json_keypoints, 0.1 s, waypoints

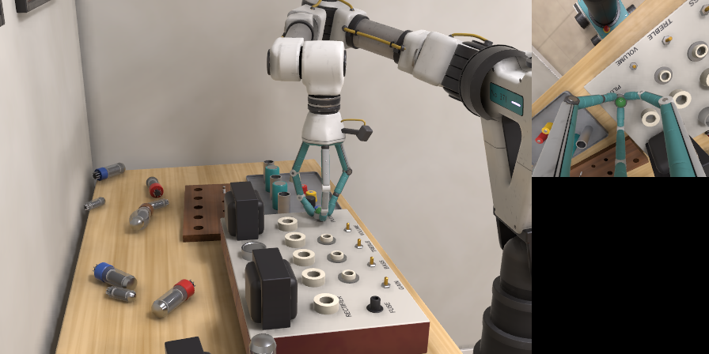R 370 -136 82, -1 0 -100, 91 42 -1, 19, tips 0 -14 199, 13 7 199, -16 10 199. Base. Camera 599 983 570, -10 -93 -34, -99 11 -1
{"arm": {"points": [370.3, -136.2, 202.4, 351.9, -144.6, 82.5, 387.4, -128.0, 82.3], "thumb": [0.0, -14.1, 199.0], "index": [13.0, 7.1, 199.0], "middle": [-16.3, 10.1, 199.4]}, "base": [0.0, 0.0, 0.000]}

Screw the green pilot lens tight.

{"arm": {"points": [371.2, -134.1, 202.2, 359.6, -128.3, 82.3, 381.0, -140.7, 82.1], "thumb": [0.0, -4.0, 195.9], "index": [-1.0, 1.1, 194.0], "middle": [-3.2, 1.2, 194.4]}, "base": [0.1, -0.5, 0.000]}
